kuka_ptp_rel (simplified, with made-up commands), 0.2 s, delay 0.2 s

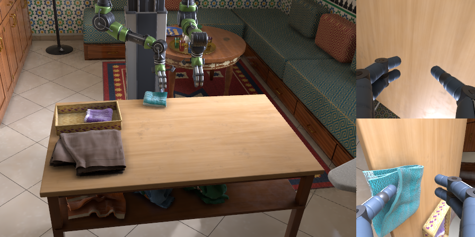R joints -64 -12 90 -10 -75 67, 334 38 71, 77 -1 -64, 64 0 77, 60, tips 0 -39 146, 12 38 147, -12 38 147. L joints -2 -13 109 0 -106 1, 429 212 142, 50 -1 -87, -87 1 -50, 47, tips 0 33 146, 12 -31 147, -12 -32 147. Torso joints 778. Base. Camera 2204 -292 1036, -83 19 -52, 19 98 5

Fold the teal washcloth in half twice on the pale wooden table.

R: PTP_REL {A1 0.94, A2 0.33, A3 -0.08, A4 1.72, A5 -0.94, A6 -1.43}
R: GRIP(47.1)
R: SET_thumb({thumb_x 0.0, thumb_y 2.5, thumb_z 0.0})
R: SET_index({index_x 0.0, index_y -2.4, index_z 0.0})
R: SET_middle({middle_x 0.0, middle_y -2.3, middle_z 0.0})
L: GRIP(47.5)
